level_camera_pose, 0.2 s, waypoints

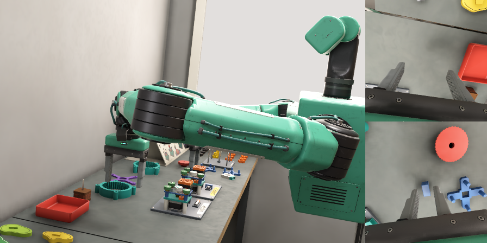R 95 461 1833, 0 100 0, 49 0 87, 28. L -122 364 1192, -1 100 0, -97 0 26, 80. Base. Camera 493, 2 15 99, 99 -10 0
R524615708500600500549500587028 L469591548499600500403500526080 B500500500

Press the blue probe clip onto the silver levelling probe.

R524618708500600500549500587028 L469591548499600500403499526080
